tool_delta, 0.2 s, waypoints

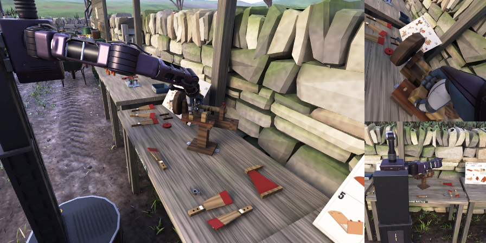R 58 374 876, 2 100 1, 36 -2 93, 35, tips 13 16 105, 20 63 106, 5 63 105, -8 34 55, -18 33 49. Base. Camera 617, 1 44 90, 100 -3 0

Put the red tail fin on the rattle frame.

R500500470500500500499t500500500i500501500m500500500r500500500l501499501 B500500500
